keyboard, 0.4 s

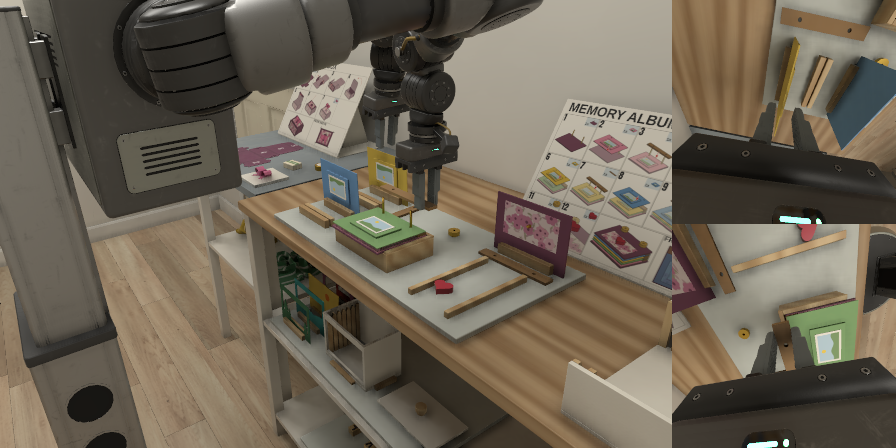R 151 386 940, 0 100 0, -85 0 -52, 21. L 101 352 1245, -5 99 14, -84 3 -54, 24. Base. Camera 512, -2 41 91, 100 5 0

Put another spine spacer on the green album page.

R> a16 f4 w1 x21
